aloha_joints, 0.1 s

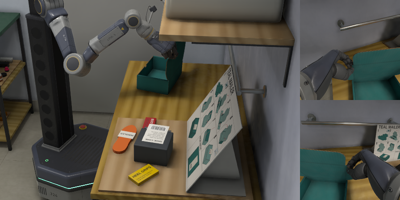R joints 25 50 -43 92 35 -80 50, 599 -80 202, 7 50 -86, 99 -14 0, 0, tips 14 42 123, 21 53 125, 6 56 124, -10 40 61, -21 40 55. L joints 51 80 -85 102 52 -60 86, 575 140 203, 16 -47 -87, -94 -33 0, 0, tips 17 -44 121, 24 -55 124, 9 -56 124, -10 -41 57, -21 -40 52. Torso joints 550. Base. Camera 1251 -1682 985, -37 78 -50, 90 43 1
[0.891, 1.398, -1.479, 1.781, 0.910, -1.054, 1.496, 0.00, 0.017, -0.044, 0.121, 0.024, -0.055, 0.124, 0.009, -0.056, 0.124, -0.010, -0.041, 0.057, -0.021, -0.040, 0.052, 0.436, 0.877, -0.751, 1.606, 0.617, -1.388, 0.867, 0.00, 0.014, 0.042, 0.123, 0.021, 0.053, 0.125, 0.006, 0.056, 0.124, -0.010, 0.040, 0.061, -0.021, 0.040, 0.055, 0.550, 0.000, 0.000, 0.000]

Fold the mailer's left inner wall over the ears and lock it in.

[0.841, 1.389, -1.482, 1.812, 0.785, -1.180, 1.706, 0.00, 0.020, -0.069, 0.108, 0.021, -0.043, 0.118, 0.005, -0.041, 0.115, -0.010, -0.041, 0.057, -0.021, -0.041, 0.051, 0.416, 0.863, -0.785, 1.654, 0.483, -1.426, 1.045, 0.00, 0.020, 0.072, 0.106, 0.019, 0.034, 0.116, 0.005, 0.041, 0.117, -0.010, 0.040, 0.059, -0.021, 0.040, 0.053, 0.551, 0.000, 0.000, 0.000]
